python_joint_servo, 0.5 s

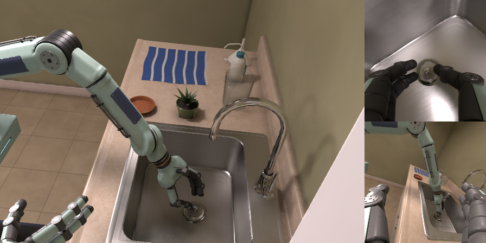R joints 41 25 10 117 30 95 -107, 499 -213 374, 20 98 -7, 92 -17 37, 152, tips 0 -92 177, 15 90 178, -15 90 178. L joints -20 66 -21 80 165 -2 -93, 838 71 85, 60 -12 -79, -43 -88 -19, 34, tips 0 29 177, 15 -27 178, -15 -27 178. Torso joints 523. Camera 774 -651 1055, 0 75 -66, 99 7 8
right.servo_j([0.707, 0.440, 0.172, 2.046, 0.519, 1.657, -1.868])
right.gripper.move(0.152)
right.move_thumb(0.000, -0.092, 0.177)
right.move_index(0.015, 0.090, 0.178)
right.move_middle(-0.015, 0.090, 0.178)
left.servo_j([-0.356, 1.151, -0.361, 1.395, 2.880, -0.042, -1.620])
left.gripper.move(0.034)
left.move_thumb(0.000, 0.029, 0.177)
left.move_index(0.015, -0.027, 0.178)
left.move_middle(-0.015, -0.027, 0.178)
torso.move(0.523)

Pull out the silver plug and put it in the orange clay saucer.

right.servo_j([0.707, 0.441, 0.172, 2.045, 0.517, 1.659, -1.868])
left.servo_j([-0.330, 1.198, -0.339, 1.342, 2.594, -0.040, -1.342])
left.move_thumb(0.000, 0.030, 0.176)
left.move_index(0.015, -0.028, 0.178)
